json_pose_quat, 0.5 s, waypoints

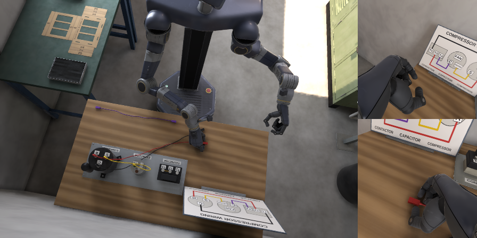R 535 98 -3, 1 47 -88, 100 0 1, 12, tips 17 28 106, 17 67 108, 6 44 74, -10 40 66, -21 38 59. L 501 362 264, 51 -57 -64, -75 -67 1, 9, tips 17 -29 107, 18 -64 107, 7 -43 74, -10 -40 66, -21 -39 59. Base. Camera 869 -80 1360, -32 2 -95, -9 99 5
{"right": {"position": [0.535, 0.098, -0.003], "rotation": [0.169, -0.686, -0.685, -0.175], "gripper": 0.012, "thumb": [0.017, 0.028, 0.106], "index": [0.017, 0.067, 0.108], "middle": [0.006, 0.044, 0.074], "ring": [-0.010, 0.040, 0.066], "little": [-0.021, 0.038, 0.059]}, "left": {"position": [0.501, 0.362, 0.264], "rotation": [0.175, 0.828, -0.369, 0.385], "gripper": 0.009, "thumb": [0.017, -0.029, 0.107], "index": [0.018, -0.064, 0.107], "middle": [0.007, -0.043, 0.074], "ring": [-0.010, -0.040, 0.066], "little": [-0.021, -0.039, 0.059]}, "base": [0.000, 0.000, 0.000]}

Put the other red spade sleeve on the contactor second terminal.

{"right": {"position": [0.535, 0.098, -0.004], "rotation": [0.170, -0.687, -0.685, -0.174], "gripper": 0.006, "thumb": [0.017, 0.032, 0.107], "index": [0.018, 0.062, 0.108], "ring": [-0.010, 0.040, 0.065], "little": [-0.021, 0.039, 0.059]}, "left": {"position": [0.502, 0.362, 0.264], "index": [0.017, -0.064, 0.107], "little": [-0.021, -0.040, 0.060]}}
